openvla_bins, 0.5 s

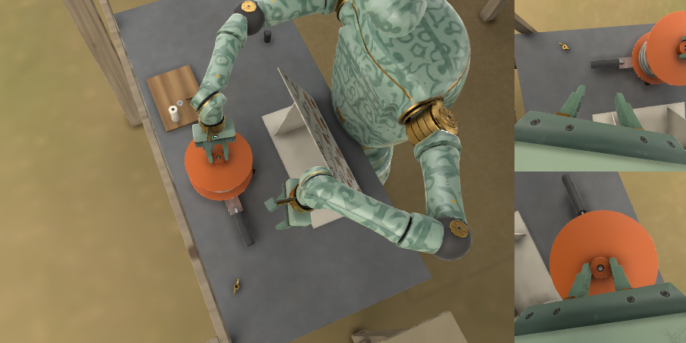R -113 -43 1222, 5 64 77, -98 16 -8, 34. L 59 111 1091, -36 36 86, -6 -93 37, 54. Base. Camera 1276, 2 -36 -93

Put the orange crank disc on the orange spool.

128 131 137 128 128 128 56 128 128 128 128 128 128 125 128 128 128
